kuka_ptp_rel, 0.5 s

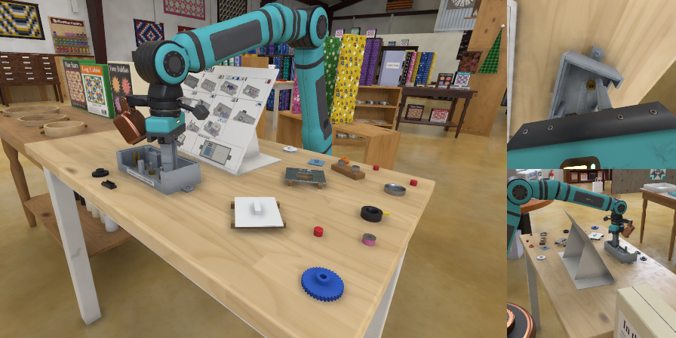R joints 6 17 90 0 73 53, 817 -85 46, 0 0 -100, 87 50 0, 17. Base. Camera 1200 398 277, -78 -52 -36, -56 82 4

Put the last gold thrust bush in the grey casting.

PTP_REL {A1 -0.06, A2 0.57, A3 1.52, A4 0.00, A5 -2.08, A6 0.06}
GRIP(0.0)
